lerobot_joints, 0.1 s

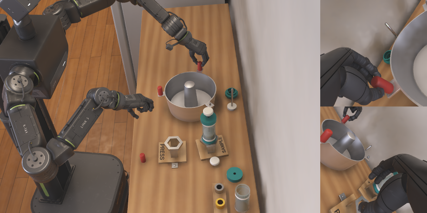R joints 63 61 -61 132 49 -61 35, 485 -136 1012, 27 6 -96, 78 57 26, 42, tips 12 12 105, 20 67 106, 5 67 106, -8 33 55, -18 33 50. L joints 97 45 -109 87 65 -42 44, 651 214 951, 10 2 -100, -97 22 -9, 11, tips 12 -26 104, 19 -52 105, 5 -48 105, -9 -36 47, -18 -35 42. Torso joints 708. Camera 871 -1217 2223, -20 66 -72, 98 18 -10
{"right_j1.pos": 62.8, "right_j2.pos": 60.6, "right_j3.pos": -61.2, "right_j4.pos": 132.3, "right_j5.pos": 49.3, "right_j6.pos": -61.2, "right_j7.pos": 35.4, "right_grip.pos": 52, "right_thumb_x.pos": 12.2, "right_thumb_y.pos": 12.0, "right_thumb_z.pos": 104.6, "right_index_x.pos": 19.7, "right_index_y.pos": 66.5, "right_index_z.pos": 105.7, "right_middle_x.pos": 4.9, "right_middle_y.pos": 66.9, "right_middle_z.pos": 105.5, "right_ring_x.pos": -8.5, "right_ring_y.pos": 33.5, "right_ring_z.pos": 55.5, "right_little_x.pos": -17.9, "right_little_y.pos": 32.6, "right_little_z.pos": 50.0, "left_j1.pos": 97.1, "left_j2.pos": 44.7, "left_j3.pos": -109.5, "left_j4.pos": 87.1, "left_j5.pos": 64.7, "left_j6.pos": -42.3, "left_j7.pos": 44.5, "left_grip.pos": 14, "left_thumb_x.pos": 11.7, "left_thumb_y.pos": -26.1, "left_thumb_z.pos": 104.1, "left_index_x.pos": 19.1, "left_index_y.pos": -51.8, "left_index_z.pos": 104.8, "left_middle_x.pos": 5.3, "left_middle_y.pos": -47.9, "left_middle_z.pos": 104.9, "left_ring_x.pos": -8.7, "left_ring_y.pos": -36.4, "left_ring_z.pos": 47.2, "left_little_x.pos": -18.4, "left_little_y.pos": -34.9, "left_little_z.pos": 42.4, "t1.pos": 708.4}

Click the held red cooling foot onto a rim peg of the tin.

{"right_j1.pos": 62.8, "right_j2.pos": 60.5, "right_j3.pos": -61.3, "right_j4.pos": 132.1, "right_j5.pos": 49.3, "right_j6.pos": -61.2, "right_j7.pos": 35.3, "right_grip.pos": 52, "right_thumb_x.pos": 12.2, "right_thumb_y.pos": 11.9, "right_thumb_z.pos": 104.6, "right_index_x.pos": 19.7, "right_index_y.pos": 66.6, "right_index_z.pos": 105.7, "right_middle_x.pos": 4.8, "right_middle_y.pos": 67.0, "right_middle_z.pos": 105.5, "right_ring_x.pos": -8.5, "right_ring_y.pos": 33.4, "right_ring_z.pos": 55.5, "right_little_x.pos": -17.4, "right_little_y.pos": 32.7, "right_little_z.pos": 49.4, "left_j1.pos": 96.2, "left_j2.pos": 44.5, "left_j3.pos": -109.6, "left_j4.pos": 86.7, "left_j5.pos": 63.9, "left_j6.pos": -41.7, "left_j7.pos": 44.9, "left_grip.pos": 1, "left_thumb_x.pos": 14.5, "left_thumb_y.pos": -48.4, "left_thumb_z.pos": 95.2, "left_index_x.pos": 17.5, "left_index_y.pos": -38.9, "left_index_z.pos": 99.9, "left_middle_x.pos": 4.7, "left_middle_y.pos": -38.6, "left_middle_z.pos": 100.0, "left_ring_x.pos": -8.8, "left_ring_y.pos": -36.6, "left_ring_z.pos": 47.2, "left_little_x.pos": -18.1, "left_little_y.pos": -34.9, "left_little_z.pos": 42.4, "t1.pos": 708.4}
